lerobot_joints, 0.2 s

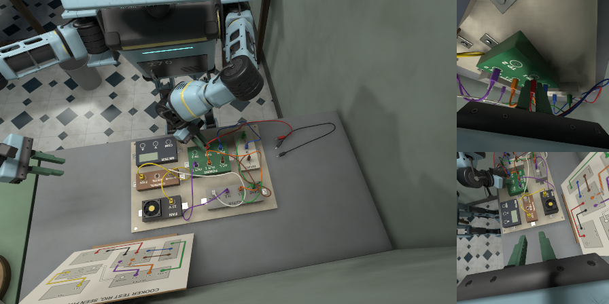R joints 135 62 -92 82 -51 91 -64, 529 -333 296, 0 57 -82, 100 -1 0, 25. L joints 132 -3 -122 115 75 -97 163, 424 73 70, 50 50 -70, -71 71 0, 11. Torso joints 396. Base. Camera 838 93 932, -40 7 -91, 16 99 0
{"right_j1.pos": 135.5, "right_j2.pos": 61.6, "right_j3.pos": -91.7, "right_j4.pos": 81.9, "right_j5.pos": -51.1, "right_j6.pos": 90.7, "right_j7.pos": -63.9, "right_grip.pos": 23, "left_j1.pos": 132.3, "left_j2.pos": -3.2, "left_j3.pos": -122.3, "left_j4.pos": 114.6, "left_j5.pos": 75.3, "left_j6.pos": -97.3, "left_j7.pos": 162.6, "left_grip.pos": 10, "t1.pos": 396.0, "forward.pos": 0.0, "left.pos": 0.0, "turn_left.pos": 0.0}

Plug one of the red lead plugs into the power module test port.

{"right_j1.pos": 135.5, "right_j2.pos": 61.5, "right_j3.pos": -91.7, "right_j4.pos": 81.8, "right_j5.pos": -51.1, "right_j6.pos": 90.7, "right_j7.pos": -64.0, "right_grip.pos": 23, "left_j1.pos": 131.6, "left_j2.pos": -3.2, "left_j3.pos": -122.8, "left_j4.pos": 114.3, "left_j5.pos": 74.6, "left_j6.pos": -96.7, "left_j7.pos": 162.6, "left_grip.pos": 0, "t1.pos": 395.8, "forward.pos": 0.0, "left.pos": 0.0, "turn_left.pos": 0.0}
